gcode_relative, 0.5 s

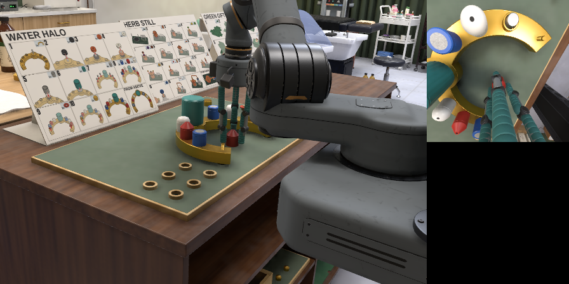R 487 -263 40, 0 1 -100, -50 -86 -1, 36. Base. Camera -75 668 426, 52 -78 -35, -82 -57 4

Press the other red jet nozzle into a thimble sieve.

G91 G1 X0.0 Y0.0 Z0.0 A0.0 B0.0 C0.0 S25.8
